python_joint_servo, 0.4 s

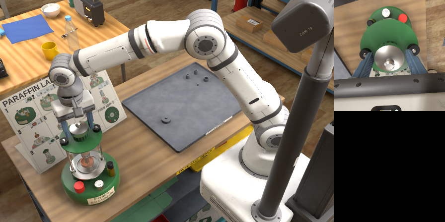R joints -52 30 82 0 68 60, 426 466 286, 0 0 -100, 14 99 0, 65. Torso joints 559. Base. Camera -321 721 1074, 56 -45 -69, -63 -78 0
arm.servo_j([-0.905, 0.532, 1.426, 0.003, 1.183, 1.046])
arm.gripper.move(0.065)
torso.move(0.559)
base.move(0.000, 0.000, 0.000)

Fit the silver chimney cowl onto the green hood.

arm.servo_j([-0.906, 0.514, 1.352, 0.003, 1.283, 1.048])
